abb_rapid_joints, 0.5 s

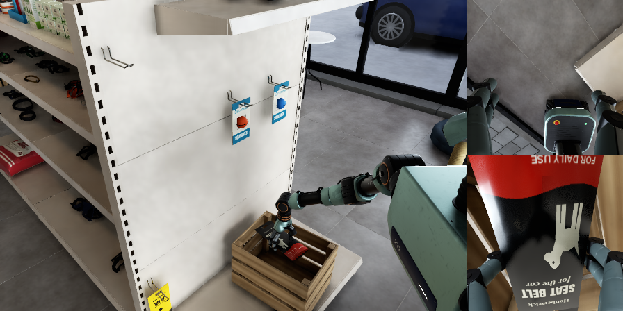R joints -3 43 52 51 -60 -62, 312 -603 291, 0 0 -100, 83 56 0, 84, tips 0 -53 145, 12 47 146, -12 49 146. L joints 52 0 50 0 -102 90, 657 237 558, 0 0 -100, 0 -100 0, 126, tips 0 75 145, 12 -74 147, -12 -74 147. Torso joints 535. Camera 562 550 1494, -2 -85 -53, -100 2 0
T_ROB_R: MoveAbsJ [-3.0,42.8,52.3,51.2,-60.5,-62.4], vmax, fine, tool0;
T_ROB_R: g_MoveTo 84.2;
T_ROB_R: Set_thumb [0.0,-53.4,144.8];
T_ROB_R: Set_index [11.5,47.0,146.4];
T_ROB_R: Set_middle [-11.5,48.8,146.3];
T_ROB_L: MoveAbsJ [51.6,0.0,50.1,-0.1,-101.7,90.0], vmax, fine, tool0;
T_ROB_L: g_MoveTo 126.1;
T_ROB_L: Set_thumb [0.0,75.2,145.4];
T_ROB_L: Set_index [11.5,-74.1,146.5];
T_ROB_L: Set_middle [-11.5,-74.1,146.5];
Set_torso [535.1];

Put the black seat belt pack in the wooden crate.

T_ROB_R: MoveAbsJ [-4.4,43.7,54.6,51.9,-61.1,-61.1], vmax, fine, tool0;
T_ROB_R: g_MoveTo 69.1;
T_ROB_R: Set_thumb [0.0,-43.0,145.6];
T_ROB_R: Set_index [11.5,38.9,146.7];
T_ROB_R: Set_middle [-11.5,39.4,146.6];
T_ROB_L: MoveAbsJ [51.6,0.0,51.2,0.0,-102.9,89.9], vmax, fine, tool0;
Set_torso [504.5];
